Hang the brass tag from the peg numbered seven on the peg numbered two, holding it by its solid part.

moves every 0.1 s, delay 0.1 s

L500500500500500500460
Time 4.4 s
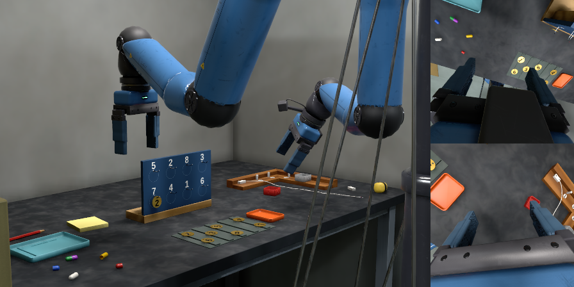C509 R546573655453585526490466594094e584530561 L455551577500600500557500582094e497518513

L504504503503501503460
L509510509507502507460
L515517514510502511500
L519522518513503514500
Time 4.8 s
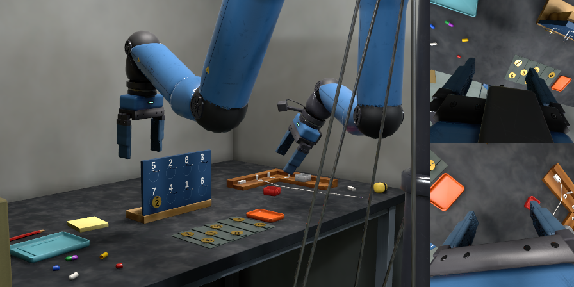C509 R546573655454585526490466594094e584530561 L457554579493600507558499581094e500520511

L522525522515504516500
L523528525516505517500
L522531527516504517462
L519533528516503518500
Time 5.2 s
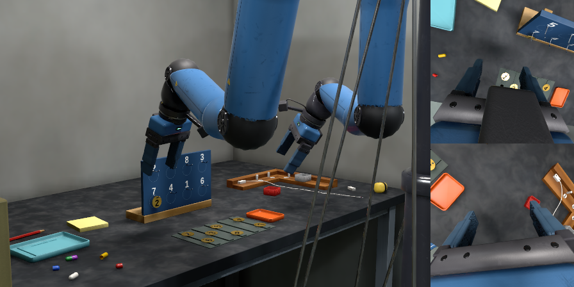C509 R546573655453585526490466594094e584530561 L467566589471591528564496577063e512526501

L514532530516504518500
L509532530515504518500
L503529528514503517500
L497523524513503516500
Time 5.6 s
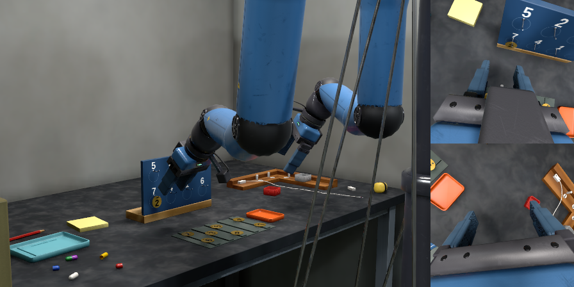C509 R546573655454585526490466594094e584530561 L472580602450572548568498573046e518528496

L494516519511503513500
L494511513508502509500
L495506507504501505500
hold
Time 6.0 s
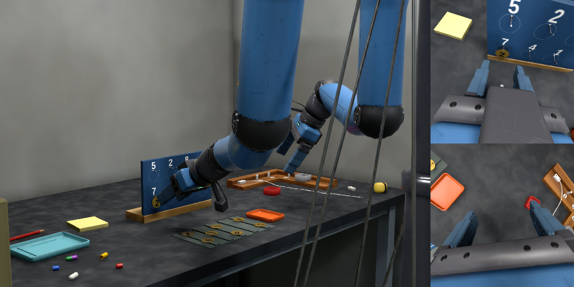C509 R546573655454585526490466594094e584530561 L469587609441555559570500571046e518526501

hold
L500500500
hold
L499501501
L496504503
L492508507501500500500
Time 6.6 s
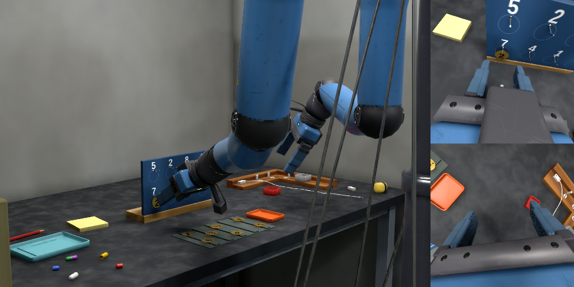C509 R546573655453585526490466594094e584530561 L469587610441555559571500571046e517526502

L490510510
L489511510
L489509509
L491506508
